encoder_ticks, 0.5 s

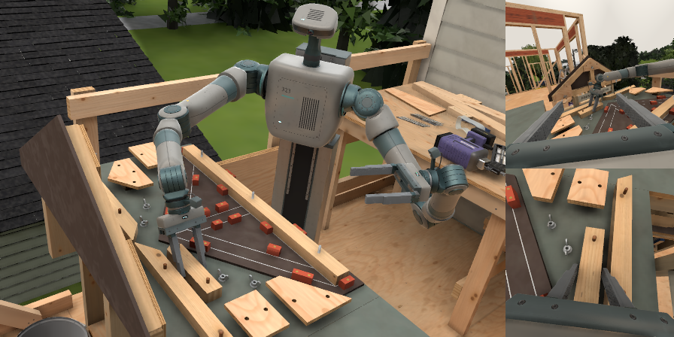R joints 82 14 -84 50 -86 64 -28, 844 -43 22, 22 39 -89, 87 -49 0, 59. L joints 29 44 15 107 -71 75 -33, 606 338 298, 49 -87 -8, -87 -50 1, 128. Torso joints 678. Base. Camera 1814 462 977, -82 -30 -49, -39 92 9
2982,2212,1098,2620,1065,2779,1726,59,2378,2548,2218,3260,1240,2899,1668,128,678,0,0,2048

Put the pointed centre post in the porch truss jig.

2981,2213,1097,2622,1063,2777,1726,13,2378,2548,2218,3260,1240,2899,1668,128,678,0,0,2048
